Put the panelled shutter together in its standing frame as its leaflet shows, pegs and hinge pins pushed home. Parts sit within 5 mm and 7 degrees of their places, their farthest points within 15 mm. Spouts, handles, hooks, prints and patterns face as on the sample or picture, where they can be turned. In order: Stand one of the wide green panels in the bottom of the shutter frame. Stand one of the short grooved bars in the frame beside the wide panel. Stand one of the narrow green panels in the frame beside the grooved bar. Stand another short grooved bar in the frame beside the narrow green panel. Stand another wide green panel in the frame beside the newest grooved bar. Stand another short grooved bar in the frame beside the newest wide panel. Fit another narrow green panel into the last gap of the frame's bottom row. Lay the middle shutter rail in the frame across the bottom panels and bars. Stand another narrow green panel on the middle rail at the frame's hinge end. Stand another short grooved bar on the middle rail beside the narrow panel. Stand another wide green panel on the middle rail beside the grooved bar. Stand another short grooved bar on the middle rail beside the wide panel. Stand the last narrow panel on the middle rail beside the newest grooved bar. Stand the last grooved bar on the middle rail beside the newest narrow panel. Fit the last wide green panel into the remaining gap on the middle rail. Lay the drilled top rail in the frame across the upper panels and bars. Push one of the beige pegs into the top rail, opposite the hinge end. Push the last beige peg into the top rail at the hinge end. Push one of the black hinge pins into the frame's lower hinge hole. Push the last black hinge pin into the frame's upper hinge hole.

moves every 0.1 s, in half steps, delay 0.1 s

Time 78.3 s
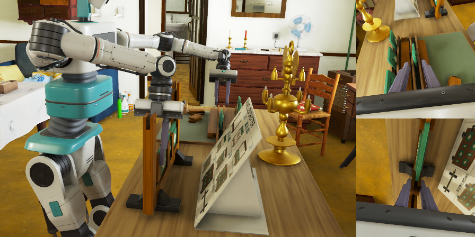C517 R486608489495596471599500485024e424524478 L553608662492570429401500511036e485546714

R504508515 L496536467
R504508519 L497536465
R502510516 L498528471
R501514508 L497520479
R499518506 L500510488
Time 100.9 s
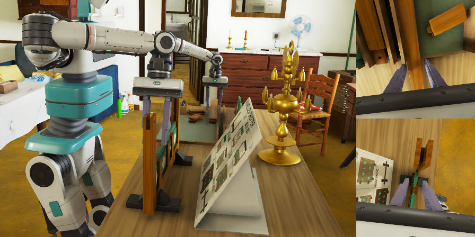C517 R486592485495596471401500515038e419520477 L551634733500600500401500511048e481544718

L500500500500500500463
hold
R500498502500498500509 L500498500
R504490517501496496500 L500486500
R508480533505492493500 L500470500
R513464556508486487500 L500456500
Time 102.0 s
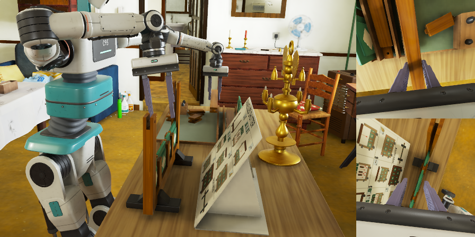C517 R491578507518597482402517497047e417517477 L551619733500600500401500511035e478537721

R522442594515476478500 L471454430496488512500e493478505
R522444594515476480500 L467458415494484513500e496476501
R521448598515476480500 L466456407494484513500
R521454602515476478500 L464456406494484515500
R521460604515476476500e513486512 L464456406494484515500
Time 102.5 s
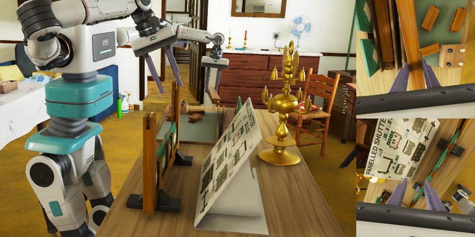C517 R497562534539592501410539479047e418512480 L544606713491600497400491498035e476530722

R522468606515476478500e517484512 L464456406494484515500
R520474608515476478500e526488516 L466456407494482515500
R522480610515476478500e534494517 L466456405494482515500
R521486612515476478500e536496517 L466456405494484513500
R520488610515476478500e540496521 L466456407494484513500
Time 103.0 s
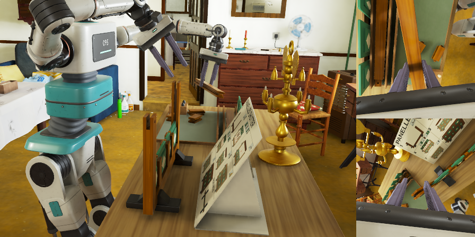C517 R502554564555580524427560467047e425508484 L535594687478597490404476482035e479525719

R518486609515476478500e543496526 L466454409494484515500
R520486608515478478500e547498528 L466454407494484515500
R519490597513480480500e545502528 L466456407494484513500
R516494579510482483500e539506525 L466456407496482514500
R517502553507490491500 L466454407496482514500
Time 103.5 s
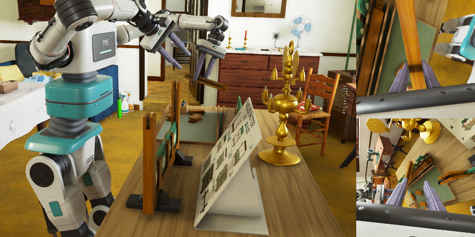C517 R507551593562564546448577462047e438507492 L525582661468593482412463469035e483520712

R518510529504496497500 L466454407494484513500e514476468
R513510512 L466456407494484515500
R504504503500500498500 L466454407494482515500
R500500498 L466454407494484513500
L468454407494484513500
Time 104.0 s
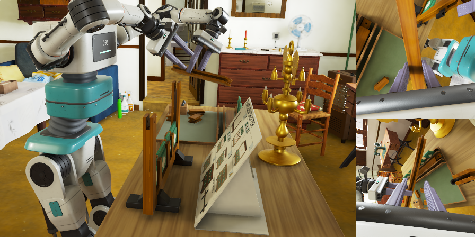C517 R510552601562560551454580462047e443508496 L516570636459587473424451457035e487515703

L471458413494484511500e508482467
L476464426494486511500e506482471
L481474447495490507500
L488482466497494506500
L494490483
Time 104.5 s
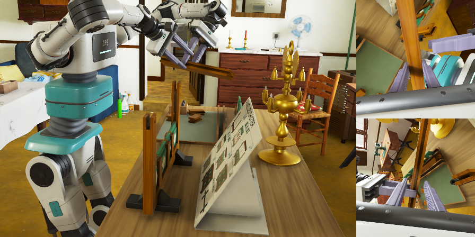C517 R510552601562559551454580462047e443508496 L509560614454581464436442450035e489510695

hold
hold
hold
R507508505
R515516512
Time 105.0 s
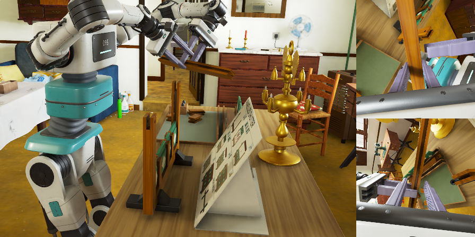C517 R511552601562559551454581462047e443508496 L508559612454580463438441449035e490510693

R520522517
R524524517
R520520515
R515516510502502500500
R507508507
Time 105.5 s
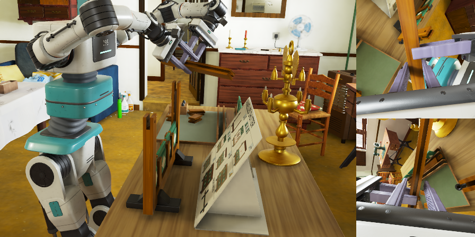C517 R516558605562559551454580462047e449511500 L508559612454580463438441449035e490510693

hold
R500500500
R500500500500500500460
R500500500500500500460
R500500500500500500460
R500500500500500500460
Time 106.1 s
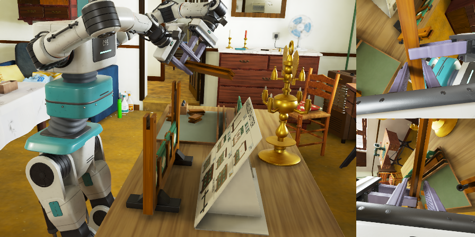C517 R517558606562559551454581463035e450512501 L508559612454580463438441449035e490510693

R500500498500500500475
hold
L500500500498500500516
R500500500
hold
hold
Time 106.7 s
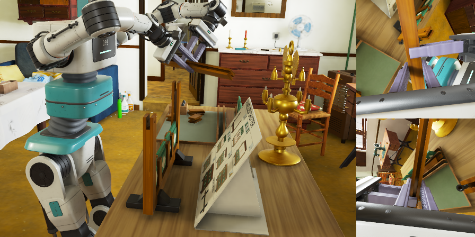C517 R517558606562559551454580463025e450512501 L508559612454580463438440449039e490510693

R500498500500500500500 L502498500
L507486507
R498498498 L514470514
R494496485499504504500e488486496 L520458519500498500500
R490492468497508510500 L520456519500496500500
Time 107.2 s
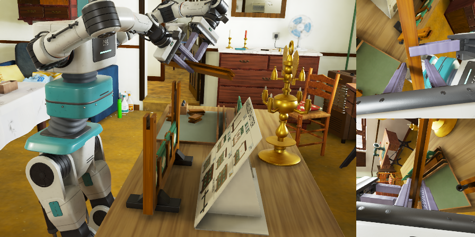C517 R517559606562560551453580463025e450512501 L510555613454580462438440450051e490509693

R483488447496514518500 L504466513500494500500
R477486430495520524500 L491482507500494502500
R472484420492522527500 L488490502500494502500
R471484417492522527500 L490492503498494502500
R469484417492522527500e462484481 L488490502498492502500
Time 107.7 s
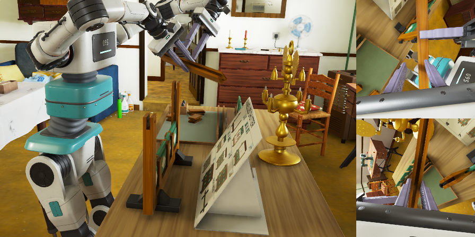C517 R512556590557572539435569468025e442507496 L510548616455580459441440447051e488507695

R469486415490522527500e464482485 L482488502498490502500
R471488415490524529500 L461478503495480505500
R471492415492524529500 L441470504493470507500
R467496417492524527500 L435468505493464507500e443498577
R467500415492524527500 L435474503493464509500e442504571
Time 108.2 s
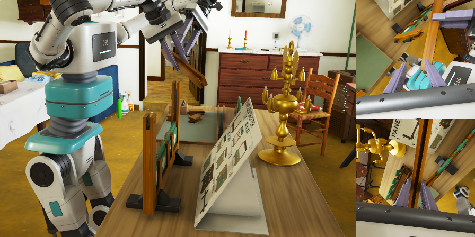C517 R504552567542588522414547480025e433504491 L502543617460576449452435440051e481507707

R467508413492524529500 L440488496493466509500
R469512415490522529500 L447504491493466509500
R467512415490522527500 L454520484493464509500
R467512415492524527500 L458534478493466507500
R466512419492524527500e489500494 L463542475493468507500
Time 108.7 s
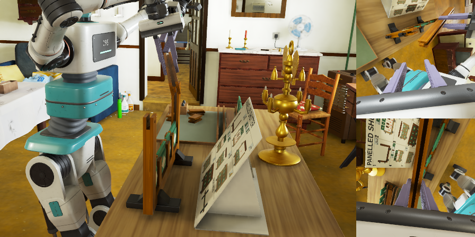C517 R495554544521597508402521497025e428505487 L486541615475570433480428433051e466512724

R472512426493520525500 L471546476493470507500
R484512439493516519500 L480536481495478505500
R496516455494512515500 L487522488497488504500
R510518473 L495512495500494502500
R520516488498502502500
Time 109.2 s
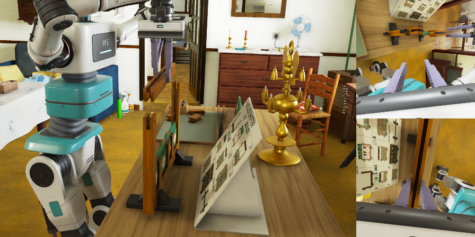C517 R489558526501600501401501514025e426506486 L479551609489565425499424435051e461517730

R514510498 L500500500
hold
hold
hold
R500504500496500501500
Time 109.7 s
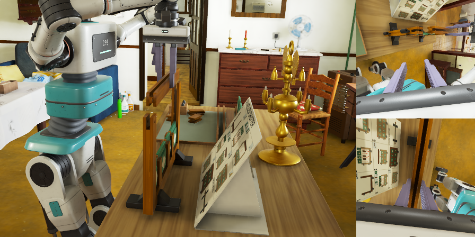C517 R492561524500600500401500515025e428507486 L479552609489565425500424434051e461517730

R502510500494500501500
R502518500
R500520502
R499516506
R501508510
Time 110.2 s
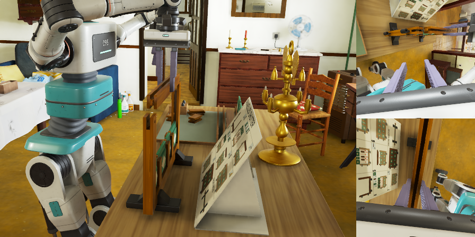C517 R492564524500600497401500515025e429508487 L479552609489565425500425434051e461517730

R501510508504500501500
R500514502506500499500
R500522500
R500526500
R500532500
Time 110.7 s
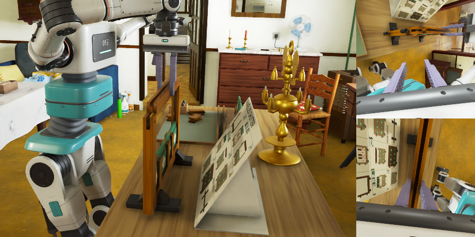C517 R492568525501600500401501515025e429510485 L479552609489565425500425434051e461517730

R500530500
R500520500498500502500
R500510500
hold
hold
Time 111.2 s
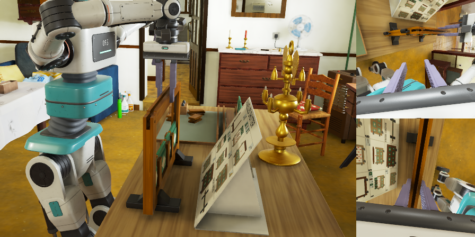C517 R492572525500600501401500515025e429512484 L479552609489565425500425434051e461517730

R500524500 L512506504501506496485
R500544500 L527514506503512492500
R500560500 L545526510506520489500
R500568500e506516497 L559534514506526483500e527492479
R500572500e506516497 L567538515507528479500e532490474
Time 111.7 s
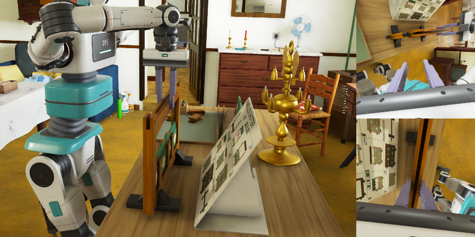C517 R492579525501600501401500515025e429515483 L484555611486567427490426433036e464517728

R500572500e508520497 L569538515507530479500e536494471
R500572500 L569538515507530479500e536496469
R500572500 L570538517507530479500
R498564502 L570538517507530479500
R498554502 L571538515507530479500
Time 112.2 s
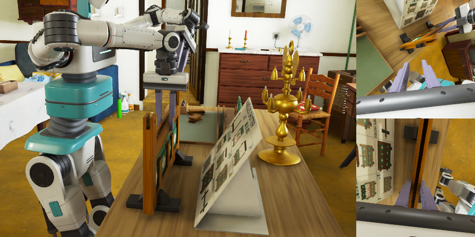C517 R492596525500600501401500515025e431520482 L503565615480575437457435437036e474516720

R496544501 L571538515507530477500
R494534501 L570538517507530477500
R494526501 L570538517507530479500
L573540516509530479500
L573540514509530479500e530504454
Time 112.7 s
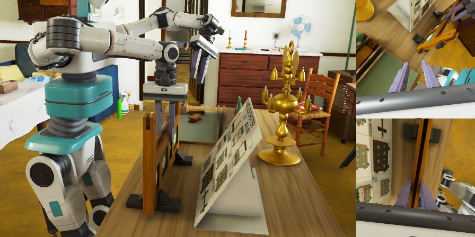C517 R492603525501600500401501515025e432522482 L522576620479583448429451450036e484518709

L573538514507530479500e528506453
L573536516507530479500e528514455
L575538516507530477500e526516455
L575538514507530477500e524516453
L575540516507530479500e525520449
